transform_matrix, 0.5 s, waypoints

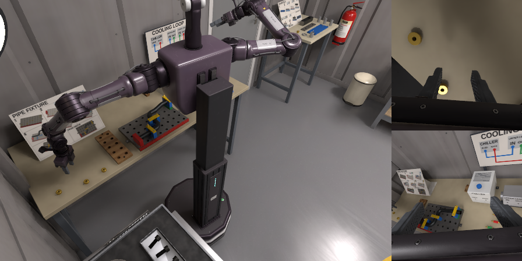R 374 -379 567, 62 61 -50, 51 -79 -33, 110. L 250 653 94, 6 7 -100, 81 -58 1, 48. Base. Camera -759 553 1126, 58 -41 -70, -57 -82 0
right matrix: 0.596 0.511 0.619 0.374 0.050 -0.793 0.607 -0.379 0.801 -0.331 -0.498 0.567; gripper: 0.110
left matrix: 0.580 0.812 0.059 0.250 0.809 -0.583 0.073 0.653 0.094 0.005 -0.996 0.094; gripper: 0.048
base: 0.000 0.000 0.000

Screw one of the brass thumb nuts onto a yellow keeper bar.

right matrix: 0.597 0.511 0.619 0.374 0.049 -0.793 0.608 -0.378 0.801 -0.332 -0.498 0.567
left matrix: 0.234 0.972 0.001 0.198 0.972 -0.234 0.001 0.752 0.001 0.001 -1.000 0.076
